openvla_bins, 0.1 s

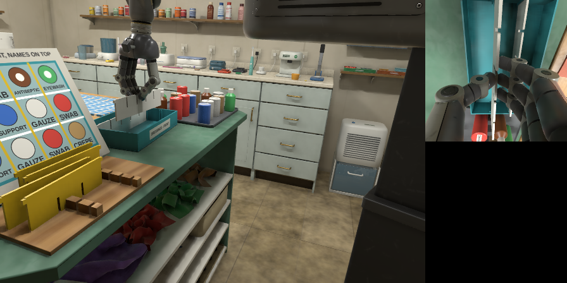R -230 -151 929, -11 95 30, -96 -18 21, 0, tips 0 -11 175, 30 9 177, 0 10 178, -30 10 178. Base. Camera 1109, 5 -94 -33

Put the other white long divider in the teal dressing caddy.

128 131 129 127 128 123 0 128 128 128 128 128 128 128 128 128 128 128 128 128 128 128
